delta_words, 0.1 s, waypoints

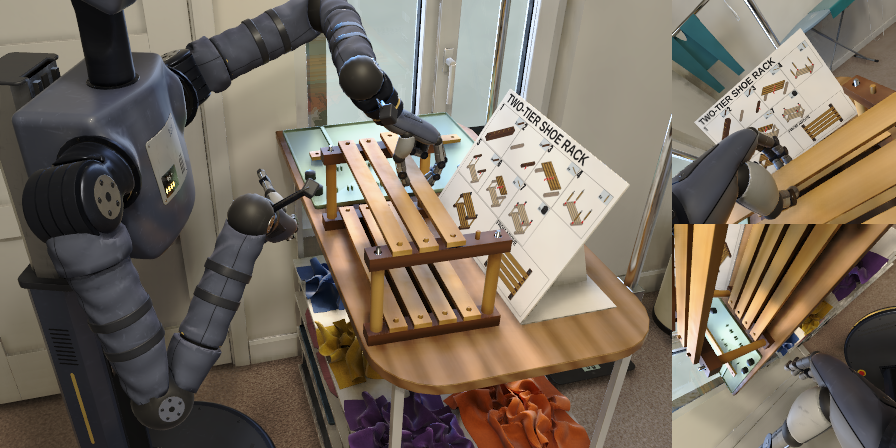R -117 660 1104, -18 0 98, 41 91 8, 96, tips 15 -12 123, 21 106 124, 4 106 125, -13 107 122, -28 104 102. L 145 604 1078, 1 100 -2, -98 0 -22, 28, tips 15 -25 124, 24 -68 125, 7 -68 125, -10 -42 56, -22 -41 51. Base. Camera 806, 0 55 84, 100 1 0

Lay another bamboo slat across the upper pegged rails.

R right 0t500500500i500500500m500500500r500500500l500500500 L up 2 tipaway 0 close 14t501493499i500504499m500505499r501501500l501501501 B500500500
